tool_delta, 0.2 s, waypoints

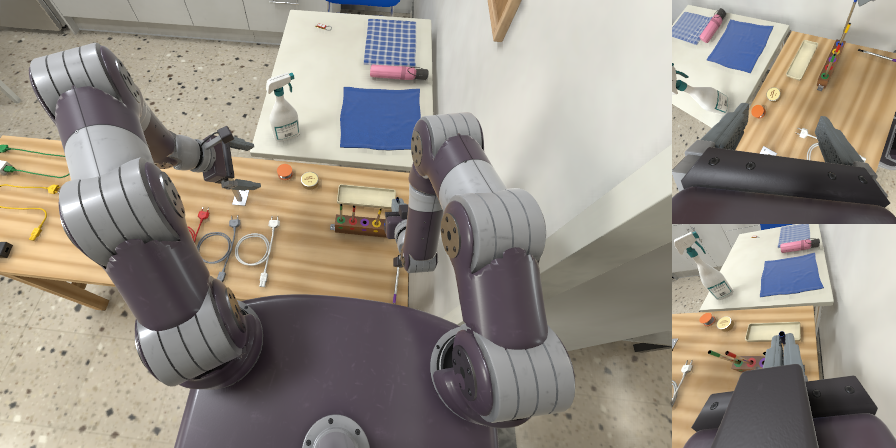R 162 783 452, -4 52 85, 100 0 5, 7. L -212 696 514, 58 73 35, 20 30 -93, 94. Camera 984, 0 89 45, 100 0 0

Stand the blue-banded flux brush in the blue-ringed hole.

R498499501500500500493 L500500500500500500500
